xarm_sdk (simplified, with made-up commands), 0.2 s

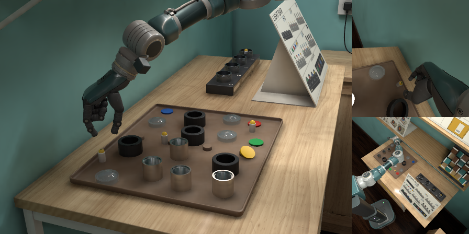R 558 -644 78, 0 0 -100, 77 -64 0, 17, tips 15 24 124, 15 69 125, 6 44 74, -10 40 66, -21 39 59. Base. Camera 1167 63 494, -71 -58 -39, -62 78 -3
arm.set_servo_cartesian([557.7, -643.6, 78.0, 179.9, 0.3, 50.3])
arm.set_gripper_position(150)
arm.move_thumb(14.8, 24.4, 124.4)
arm.move_index(15.1, 68.9, 125.4)
arm.move_middle(5.8, 43.6, 74.0)
arm.move_ring(-9.9, 39.8, 65.7)
arm.move_little(-21.2, 38.7, 59.4)
base.move(0.0, 0.0, 0.0)

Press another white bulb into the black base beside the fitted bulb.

arm.set_servo_cartesian([574.2, -641.6, 62.5, 180.0, 0.3, 54.3])
arm.set_gripper_position(151)
arm.move_thumb(14.8, 24.1, 124.4)
arm.move_index(14.9, 69.1, 125.4)
arm.move_middle(5.7, 43.5, 74.0)
arm.move_ring(-10.0, 39.8, 65.8)
arm.move_little(-20.9, 38.6, 59.3)
